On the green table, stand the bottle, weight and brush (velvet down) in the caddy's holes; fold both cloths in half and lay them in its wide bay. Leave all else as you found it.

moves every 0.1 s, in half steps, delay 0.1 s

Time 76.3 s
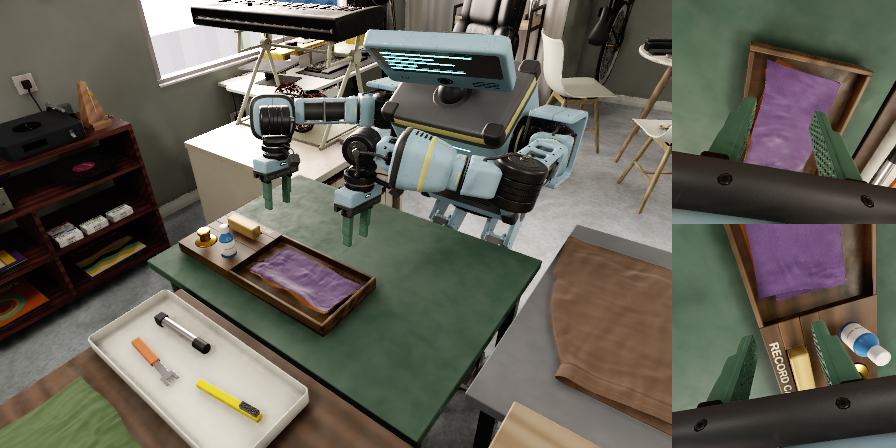C534 R456654501491599488437485424050e454620582 L505654460490599488437484424050e585614445

hold
hold
hold
hold
hold
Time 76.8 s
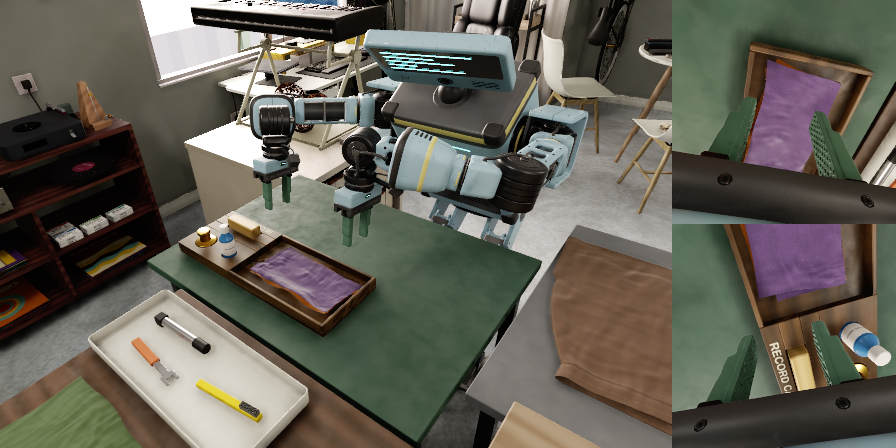C534 R456654501491599488437485424050e454620582 L505655460490599488436484424050e584614445

done
